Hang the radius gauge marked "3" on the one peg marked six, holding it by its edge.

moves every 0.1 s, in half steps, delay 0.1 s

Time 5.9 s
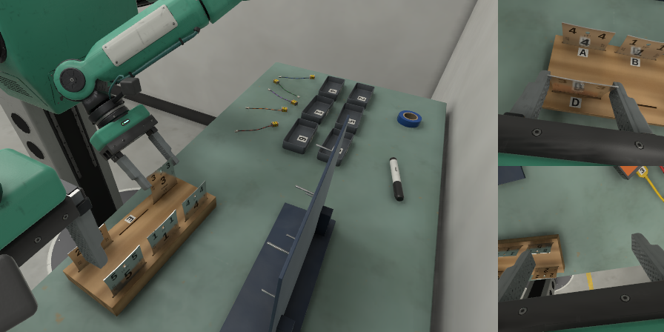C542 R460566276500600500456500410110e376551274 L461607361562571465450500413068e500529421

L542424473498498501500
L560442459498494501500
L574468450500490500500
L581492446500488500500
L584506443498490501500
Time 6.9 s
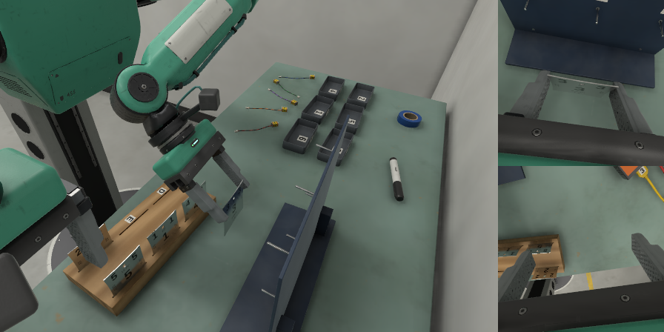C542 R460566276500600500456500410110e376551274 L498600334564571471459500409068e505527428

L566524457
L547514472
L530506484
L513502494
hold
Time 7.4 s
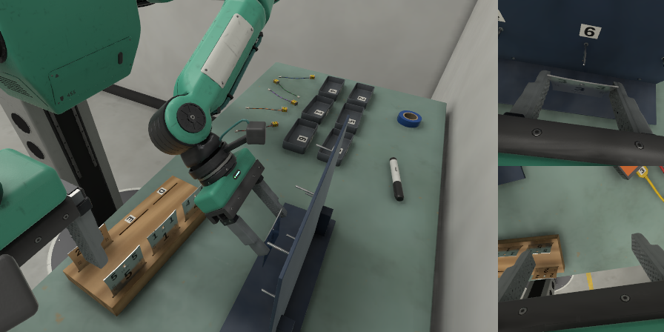C542 R460566276500600500456500410110e376551274 L512604324564571470458500409068e504534425

hold
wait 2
L507498502
L515498499
L518500496
L515500495
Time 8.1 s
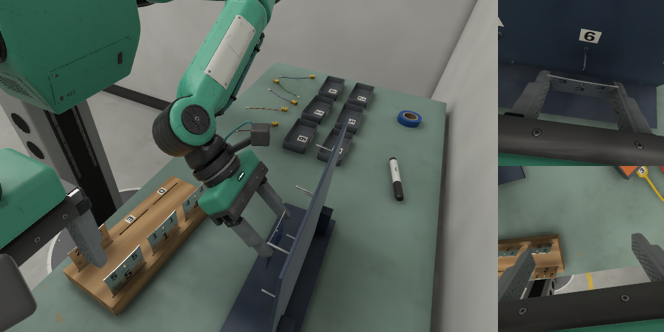C542 R460566276500600500456500410110e376551274 L514605324564571470458500409068e505534425

L513498496
L512498498
L512500498
L513500496
L513500496
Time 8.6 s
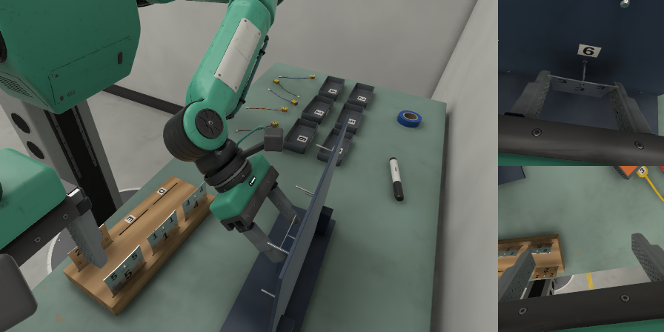C542 R460566276500600500456500410110e376551274 L518605322564571470458500409068e505536425

L511500496
L506500500
hold
hold
hold
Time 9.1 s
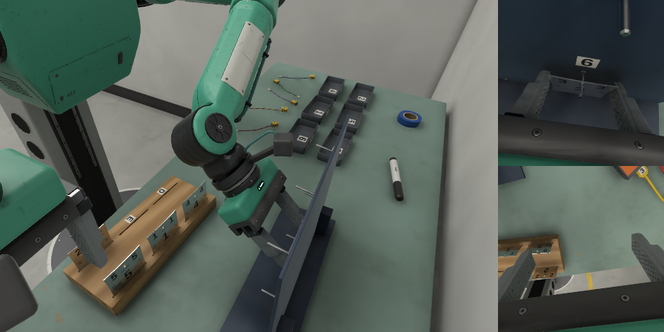C542 R460566276500600500456500410110e376551274 L521606321564571470458499409068e504537425

L499498503500500500516
hold
hold
hold
L496494506
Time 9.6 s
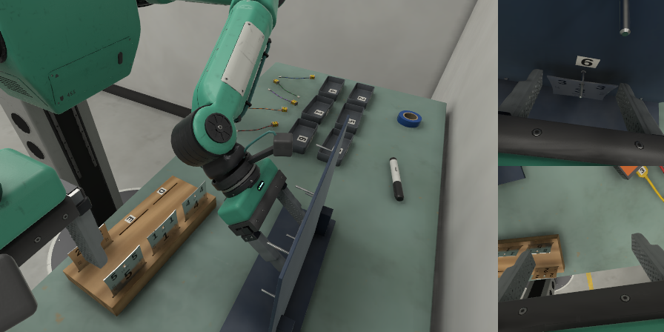C542 R460566276500600500456500410110e376551274 L521606321564571470458500409084e504537424

L486490509
L470480516500500500526
L451470525e501486504
L440464528
L436464530
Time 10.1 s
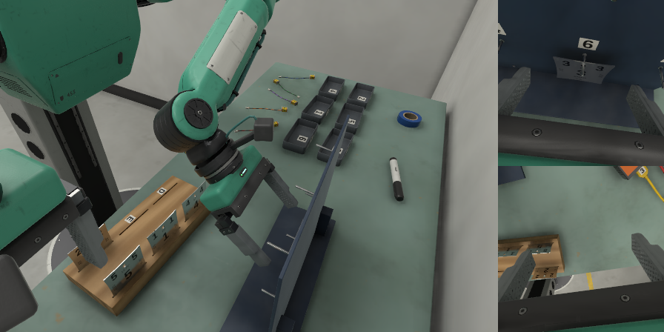C542 R460566276500600500456500410110e376551274 L513601325564571470458500409110e505533426

L447470526
L464480518
L480488511
hold
hold
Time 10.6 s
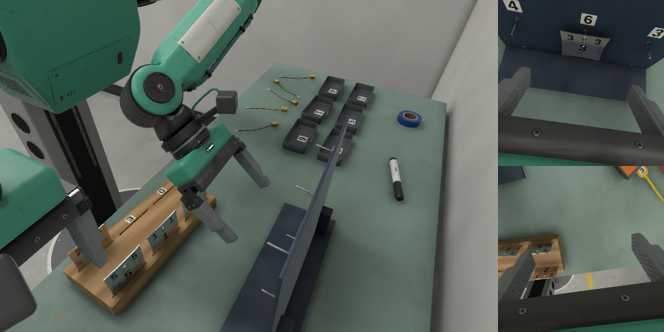C542 R460566276500600500456500410110e376551274 L502596329564571470458500409110e504528427

L499498504
hold
hold
hold
hold
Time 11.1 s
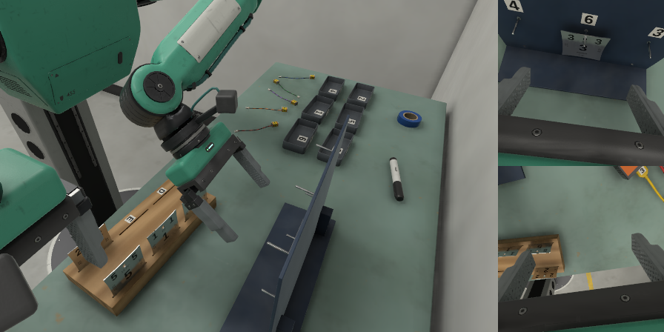C542 R460566276500600500456500410110e376551274 L502596329564571470458500409110e504528427

hold
L499498503
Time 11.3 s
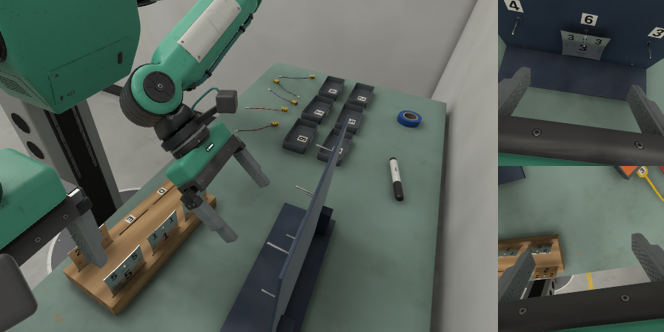C542 R460566276500600500456500410110e376551274 L502596329564571470458500409110e504528427

done
